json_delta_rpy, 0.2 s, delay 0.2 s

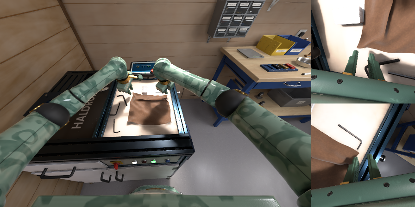R 624 -74 956, 34 -21 -91, 66 -64 40, 21. L 626 158 955, 33 -4 -94, -91 24 -33, 24. Base. Head 0 49. Camera 139 0 1387, 66 0 -75, 0 -100 0

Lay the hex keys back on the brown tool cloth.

{"right": {"position": {"x": 3.6, "y": 0.7, "z": -2.0}, "rotation": {"roll": 3.6, "pitch": 0.8, "yaw": -7.1}}, "left": {"position": {"x": -3.5, "y": 6.4, "z": -1.9}, "rotation": {"roll": 1.0, "pitch": 2.3, "yaw": -6.7}}}
